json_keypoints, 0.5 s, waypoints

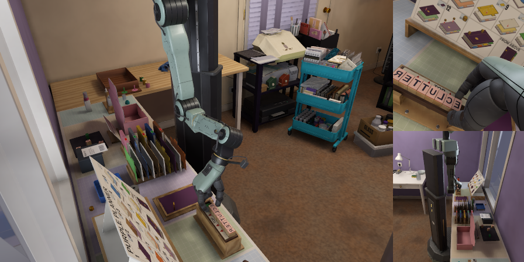R 456 320 95, 2 17 -99, 76 -64 -10, 13, tips 19 35 149, 20 80 150, 8 54 76, -14 51 67. Base. Camera 1169 617 888, -77 -37 -52, -42 91 -4
{"arm": {"points": [453.6, 300.4, 213.1, 443.0, 331.2, 96.5, 468.5, 309.8, 93.3], "thumb": [19.1, 34.5, 148.5], "index": [20.2, 79.7, 149.9], "middle": [8.5, 54.5, 76.1], "ring": [-13.6, 51.2, 67.1]}, "base": [0.0, 0.0, 0.000]}

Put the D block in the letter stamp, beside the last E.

{"arm": {"points": [455.7, 290.7, 242.4, 442.7, 321.7, 125.7, 471.6, 297.2, 122.1], "thumb": [19.1, 31.0, 148.5], "index": [19.7, 81.4, 149.9], "middle": [7.5, 54.5, 85.0], "ring": [-13.6, 48.7, 77.6]}}
